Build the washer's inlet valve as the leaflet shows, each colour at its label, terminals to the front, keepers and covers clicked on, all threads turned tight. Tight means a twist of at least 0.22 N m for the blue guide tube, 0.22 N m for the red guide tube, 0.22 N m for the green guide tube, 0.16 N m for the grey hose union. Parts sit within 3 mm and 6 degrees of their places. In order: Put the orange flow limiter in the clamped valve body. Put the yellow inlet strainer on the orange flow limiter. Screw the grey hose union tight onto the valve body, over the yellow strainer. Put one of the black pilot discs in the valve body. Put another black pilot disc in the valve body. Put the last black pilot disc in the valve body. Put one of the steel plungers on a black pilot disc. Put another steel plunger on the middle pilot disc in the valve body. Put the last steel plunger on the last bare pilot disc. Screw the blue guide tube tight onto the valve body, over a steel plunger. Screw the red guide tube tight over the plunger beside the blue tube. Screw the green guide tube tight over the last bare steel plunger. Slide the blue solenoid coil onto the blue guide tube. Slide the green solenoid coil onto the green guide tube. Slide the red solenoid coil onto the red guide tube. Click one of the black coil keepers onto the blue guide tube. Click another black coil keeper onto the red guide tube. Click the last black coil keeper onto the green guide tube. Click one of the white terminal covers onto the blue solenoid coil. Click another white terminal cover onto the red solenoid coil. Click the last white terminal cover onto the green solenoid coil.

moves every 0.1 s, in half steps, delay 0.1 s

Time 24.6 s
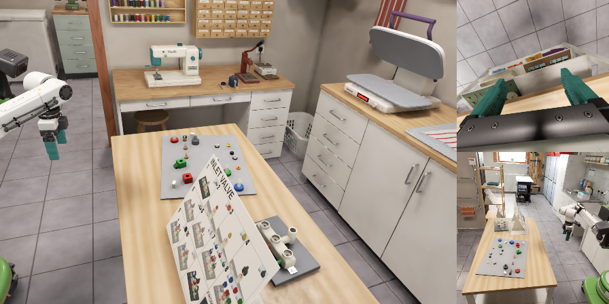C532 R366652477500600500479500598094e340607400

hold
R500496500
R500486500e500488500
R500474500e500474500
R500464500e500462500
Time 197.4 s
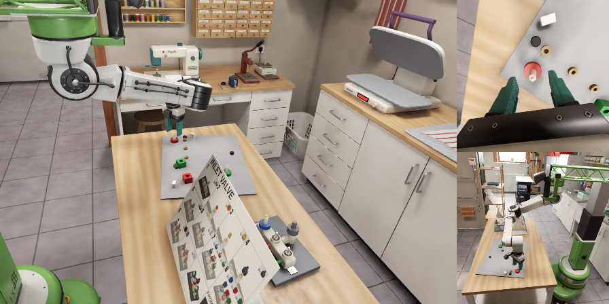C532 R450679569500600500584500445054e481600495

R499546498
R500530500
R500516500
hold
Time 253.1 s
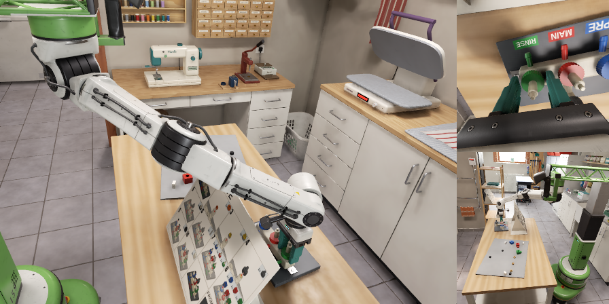C532 R558679403500600500457500590046e482588394

R500498500500450500500
R499500498500406500500
R499500498500386500500
R500500500500382500500
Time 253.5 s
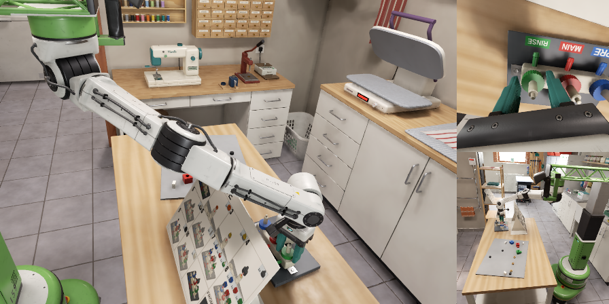C532 R558679403500600500421500561046e482588394

R500500500500380500500
R498500501500380500500
R497498500500380500500
R500500500500380500500
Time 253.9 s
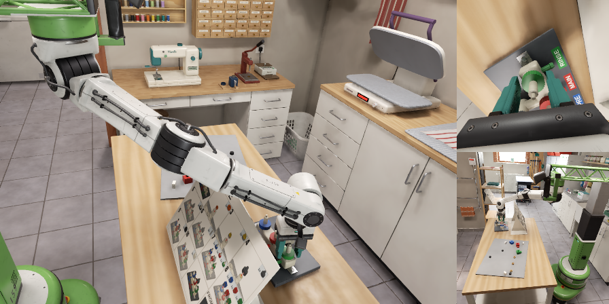C532 R558679403500600500401500487046e482589394

R500500500500382500500
R500500500500382500500
R500498500500380500500
R500498500500380500500
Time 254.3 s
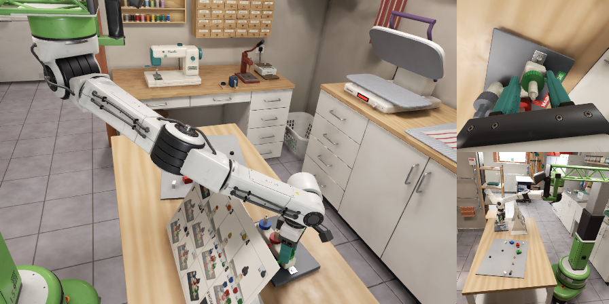C532 R558679403500600500458500409046e482590394

R500500500500380500500
R500500500500382500500
R500498500500382500500
R500498500500380500500
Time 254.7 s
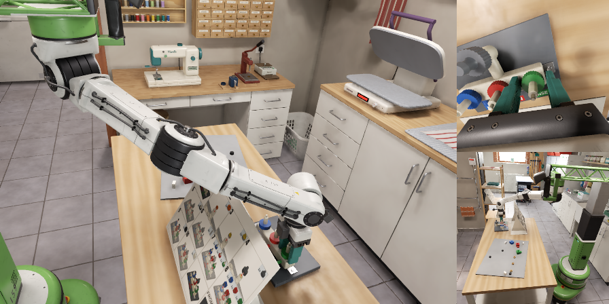C532 R558679403500600499544500410046e482590394

R499500498501380502500
R499500498501382502500
R500500500500382500500
R498500501500380500500
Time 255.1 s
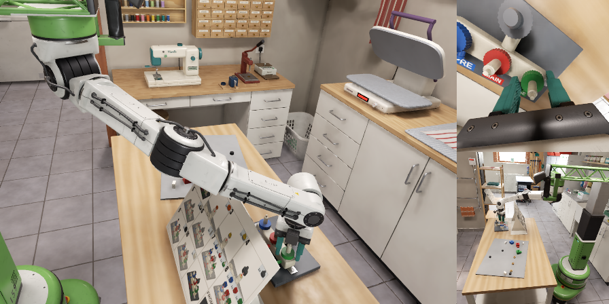C532 R558679403500600500598500479046e481591394

R498498501500380500500
R500498500500388500460
R500500500500430500460
R500500500501476502460
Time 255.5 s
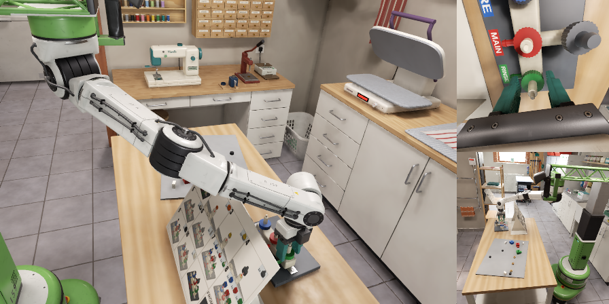C532 R558679403500600500581500558046e481591393

hold
R500500500500500500460
R500500500499500498490
R500500500500508500490
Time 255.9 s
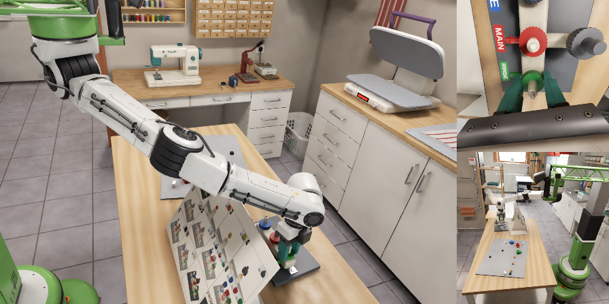C532 R558679403500600500579500562037e481591394

R500500500500550500490
R498500501500594500500
R500500500500614500500
R500500500500618500500
